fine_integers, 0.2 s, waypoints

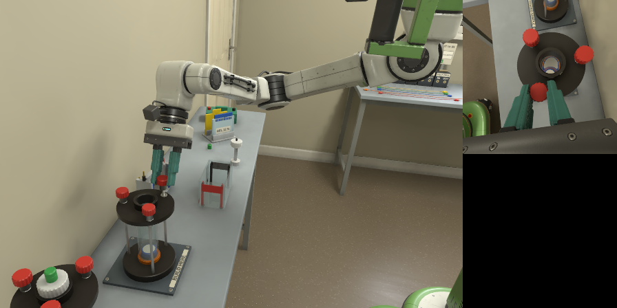R 834 335 211, -4 50 -87, 100 10 1, 24. Base. Camera 546 929 619, 20 -86 -46, -97 -25 5
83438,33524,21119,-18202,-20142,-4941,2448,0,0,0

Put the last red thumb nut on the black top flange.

83404,33518,20505,-18184,-20138,-4958,1865,-19,18,0
